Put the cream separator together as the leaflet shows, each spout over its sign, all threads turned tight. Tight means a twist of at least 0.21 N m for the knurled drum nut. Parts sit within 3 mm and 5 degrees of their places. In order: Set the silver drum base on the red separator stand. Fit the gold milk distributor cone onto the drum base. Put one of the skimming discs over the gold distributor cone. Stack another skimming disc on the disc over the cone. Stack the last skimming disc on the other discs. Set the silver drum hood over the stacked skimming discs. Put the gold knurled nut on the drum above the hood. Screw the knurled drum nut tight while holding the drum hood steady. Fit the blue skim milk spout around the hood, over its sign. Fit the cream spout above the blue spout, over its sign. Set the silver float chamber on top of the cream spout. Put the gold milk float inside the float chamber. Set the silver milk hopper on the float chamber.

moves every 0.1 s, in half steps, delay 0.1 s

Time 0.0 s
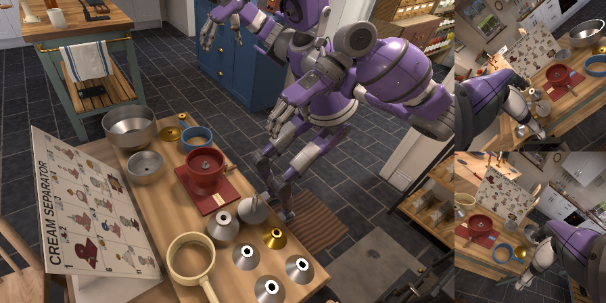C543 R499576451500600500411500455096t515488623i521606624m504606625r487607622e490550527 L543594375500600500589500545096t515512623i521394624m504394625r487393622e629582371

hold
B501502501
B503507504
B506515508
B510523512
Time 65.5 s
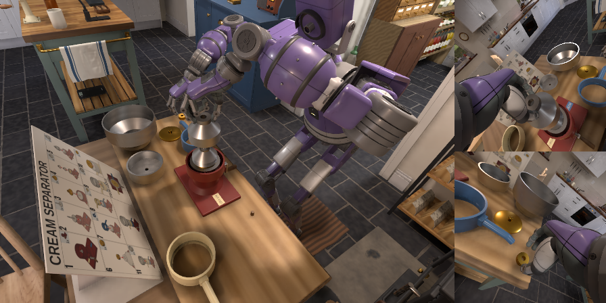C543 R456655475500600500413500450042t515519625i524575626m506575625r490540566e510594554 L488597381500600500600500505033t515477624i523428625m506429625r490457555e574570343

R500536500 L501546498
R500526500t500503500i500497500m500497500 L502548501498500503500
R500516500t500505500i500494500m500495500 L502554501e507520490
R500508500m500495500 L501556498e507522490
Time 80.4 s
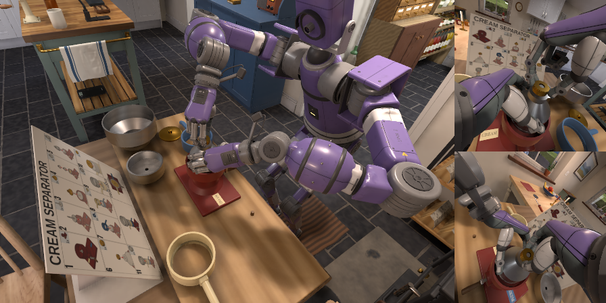C543 R488614382499600499469499405027t515525625i524567626m506567626r490540566e481571479 L489629380457562566584500555083t516503625i522406626m504404625r488408622e600604332

Rt501516496i499493498m500494497r500500497
Rt502521494i499492497m500494496
R500502500t501517495i499493498m500493497 Lt498481501i498508500m501506500r500504500
Ri499492498m500492497r500500497
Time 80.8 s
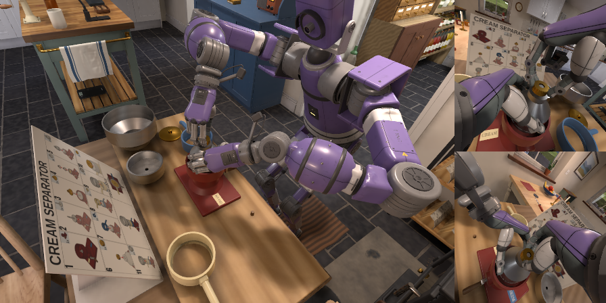C543 R488615382500600500469500405024t515527624i524566625m506566625r490540564e481571479 L489629380457562566584501555083t516503625i522406626m504404625r488408622e600604332

R500502500
Rt501517496i499491498r500500497
Rt501517495m499491497r500501497
Rt501518495
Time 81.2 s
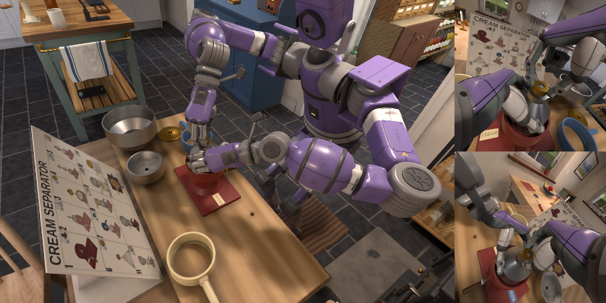C543 R488615382500600500469500405024t515527624i524566625m507566625r490540560e481571479 L489629380457562566584500555083t515503625i521406626m504404625r487408621e600604332

Rt502520494i498490497m499490497r500501497
R498502499500516500500t502521494e505486496
R498504499500556500500t502522493i498489497m500489496r500501498
R501504498500592500500
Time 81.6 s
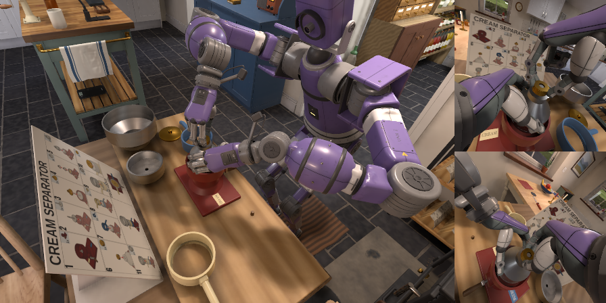C543 R488615382500600500460500408023t515527624i524565625m506566625r490541557e481570478 L489629381457562566584500555083t515503625i521406626m504404625r487408621e600604332

R501504498500612500500r500501499e536452432
R500504497500620500500r500501499
R498502499500620500500e553468402
R498502499502616501500
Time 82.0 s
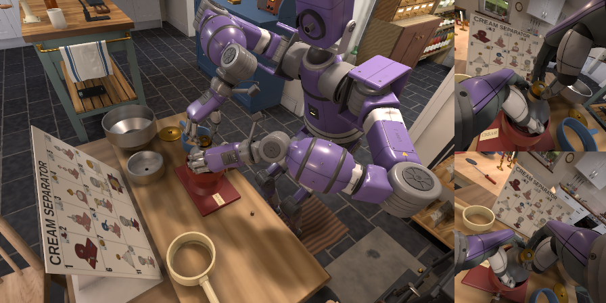C543 R488615381501600500407500462023t514527624i524565625m506565625r490542556e488561466 L489629381457562566584500555083t515503625i521406626m504404625r487408621e600604332

R500504500502618501500
R501504498500618500500
R500504497500618500500
R501504498503612500500e562522417
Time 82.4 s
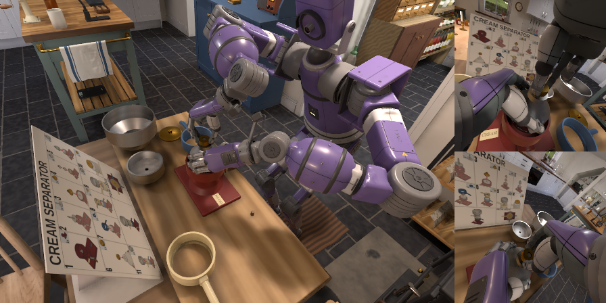C543 R488615381500600499410500543023t514527624i524565625m506565625r490543556e498561447 L489629381457562566584500555083t515503625i521406626m504404625r487408621e600604332

R500504500503592500500t505523493e566502435
R500504500500574500500e565492446
R500504500500568500500e567502450
R500502497500550500500t502512497i499495499m500495498e554508461
